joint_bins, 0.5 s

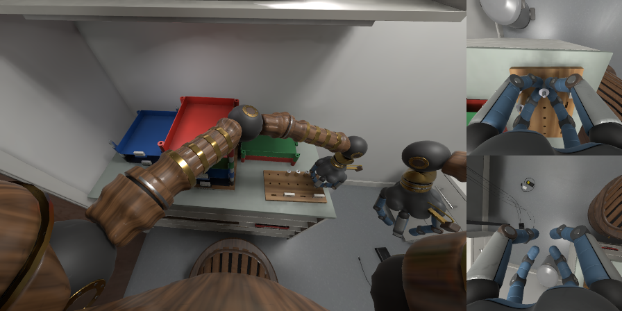R joints 96 106 -111 137 87 -94 -7, 281 -561 192, -39 -30 -87, 58 65 -49, 38, tips 0 -29 179, 29 0 179, 0 29 179, -29 0 179. L joints -27 84 -105 63 -89 73 -42, 502 -396 49, 0 0 -100, -68 -73 0, 13, tips 0 16 177, 17 0 177, 0 -16 178, -16 0 177. Torso joints 334. Base. Head 5 54. Camera 108 0 769, 59 6 -81, 9 -100 0

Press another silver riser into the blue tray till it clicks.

128 128 128 128 128 128 128 50 128 128 128 128 128 128 128 128 128 128 128 128 142 147 138 154 137 141 136 0 128 132 131 133 128 133 128 123 133 123 128 133 128 128 128 128 128 128
